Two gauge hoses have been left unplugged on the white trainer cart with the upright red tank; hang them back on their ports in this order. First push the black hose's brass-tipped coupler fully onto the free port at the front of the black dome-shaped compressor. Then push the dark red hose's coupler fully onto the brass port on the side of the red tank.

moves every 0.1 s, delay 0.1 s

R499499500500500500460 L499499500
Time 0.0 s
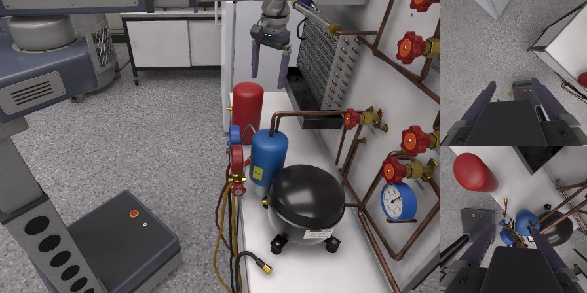C541 R534596436500600500572500431080e509533434 L465596615500600500572500431080e448533596

R499499496500502500460
R499499489500506500460
R498499481500510499500
R498499474500514499500
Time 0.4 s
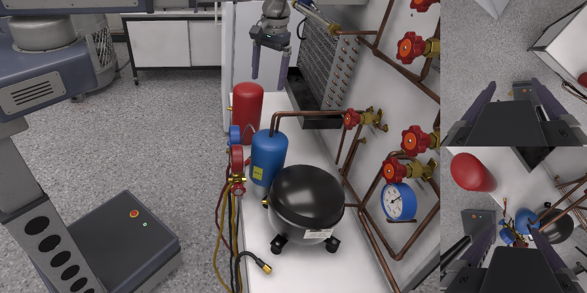C541 R534596434500600500569500427080e509533432 L465596615500600500572500431080e448533596

R497499468500517499500
R497499464500519499500
R497499463500520499500
R497499463499520499466
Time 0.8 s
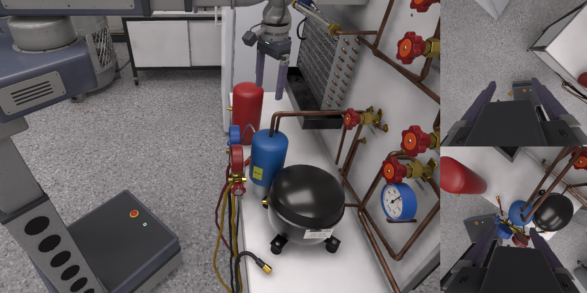C541 R533596421501600500549500413067e507533422 L465596615500600500572500431080e448533596

R498499463499520499500
R497499463500520499500
R497499463500520499500
R497499462500520499500
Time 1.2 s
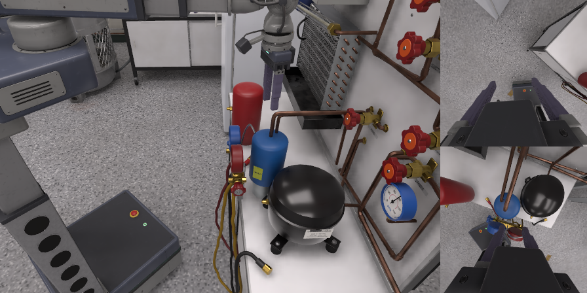C541 R532596405503600500523499403038e506533410 L465596615500600500572500431080e448533596

R498499463499520500500
R498499463499520500500
R497499463499520499500
R497499462500520499500
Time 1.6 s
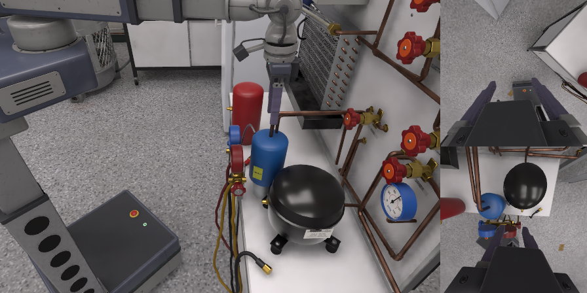C541 R531596390503600499495499400038e505533398 L465596615500600500572500431080e448533596

R497499463500520499500
R497499463500520499500
R497499464499520499500
R497499463499520499500
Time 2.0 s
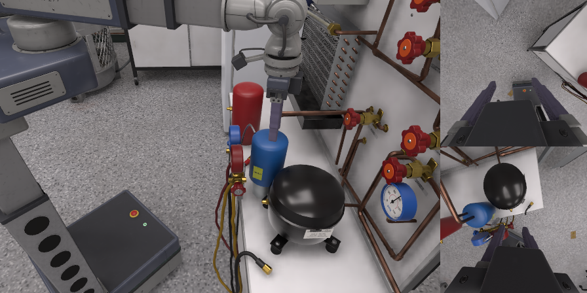C541 R530596375504600498466499406038e504533386 L465596615500600500572500431080e448533596

R497499463499520499500
R497499463500520499500
R498499466500519499500
R498499469500517499500
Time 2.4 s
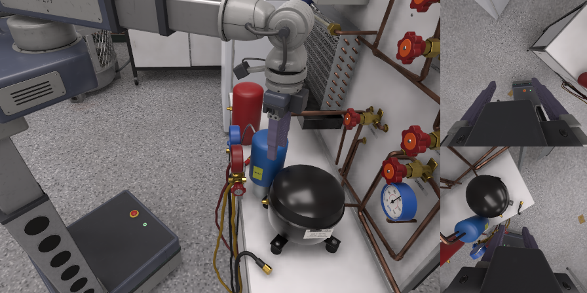C541 R529596360504600497441500419038e504533374 L465596615500600500572500431080e448533596

R498499474499514500500
R498499480499511500500
R498499486500508500500
R499499490500506499500
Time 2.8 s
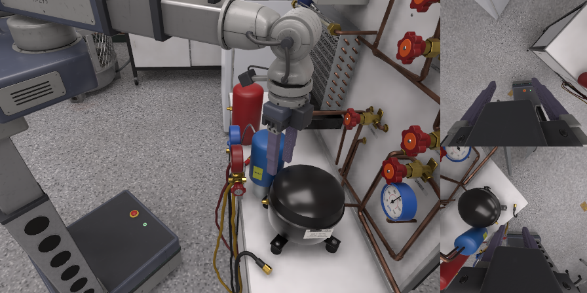C541 R529596350504600496427500431038e504533365 L465596615500600500572500431080e448533596

R499499494
hold
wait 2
R499500501 L499500500
R499502501 L499503500
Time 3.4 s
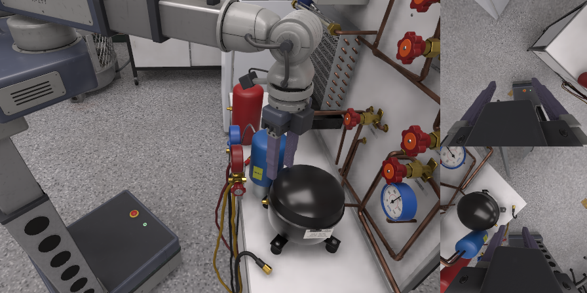C541 R529596348504600495425500434038e504533363 L465596615500600500572500431080e448533596

R499507501e501508501 L499507501e500508500
R500511501e501512500 L500512501e500512500
R500515500e501516500 L500516501e500516500
R499518500e501520500 L500519500e500520500
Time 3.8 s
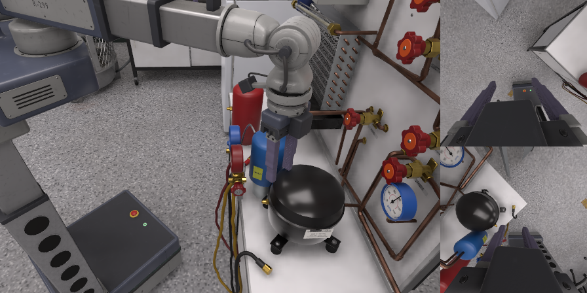C541 R529599348504600495425500434038e504536363 L465599615500600500572500431080e448536597

R499522500e501522500 L499523500e500522500
R499525501e501523500 L499526500e500523500
R499529501e502524499 L499529501e500524500
R499529500e501524500 L499529501e500524500
